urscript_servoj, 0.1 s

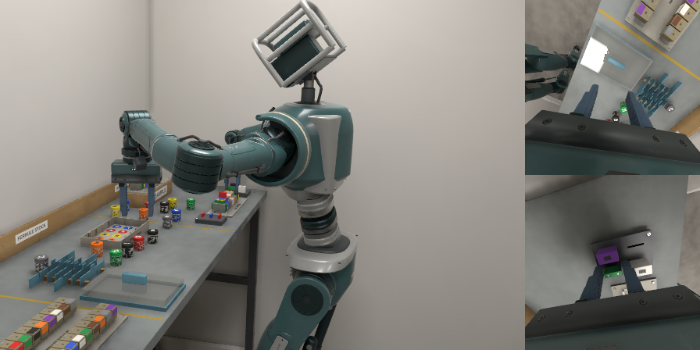R joints 85 65 -106 62 -81 71 -103, 482 -540 912, 1 1 -100, -99 -16 -1, 35. L joints 125 87 -115 125 -82 98 -26, 327 370 1080, -1 0 -100, 90 43 -1, 50. Torso joints 458. Base. Camera -358 1384 1457, 34 -91 -23, -93 -35 4
servoj([1.4839, 1.1339, -1.8491, 1.0800, -1.4211, 1.2314, -1.8029]) # right
rq_move(175) # right
servoj([2.1813, 1.5177, -2.0000, 2.1816, -1.4370, 1.7117, -0.4599]) # left
rq_move(140) # left
set_torso([0.458])
set_base([0.000, 0.000, 0.0000])

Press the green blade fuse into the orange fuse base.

rq_move(221) # right
set_base([0.000, 0.000, 0.0005])
